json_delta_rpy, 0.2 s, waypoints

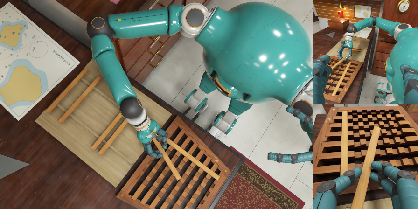R 487 -48 852, 8 63 -77, 100 -3 8, 14, tips 0 -16 145, 12 18 147, -12 13 147. L 267 204 1128, 19 -91 -38, -98 -21 3, 126, tips 0 75 145, 12 -74 147, -12 -74 147. Base. Camera 601 21 1836, -23 -19 -95, -64 77 0

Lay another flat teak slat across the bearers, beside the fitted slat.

{"right": {"position": {"x": -9.9, "y": 66.8, "z": -3.6}, "rotation": {"roll": 0.6, "pitch": 1.0, "yaw": 16.4}, "grip": 0.00, "thumb": {"thumb_x": 0.0, "thumb_y": 6.1, "thumb_z": -2.2}, "index": {"index_x": 0.0, "index_y": -0.1, "index_z": 0.0}, "middle": {"middle_x": 0.0, "middle_y": -7.4, "middle_z": -2.8}}, "left": {"position": {"x": -0.1, "y": 0.1, "z": 0.2}, "rotation": {"roll": -0.1, "pitch": 0.0, "yaw": 0.0}}, "base": {"forward": 0.2, "left": 0.0, "turn_left": 0.0}}
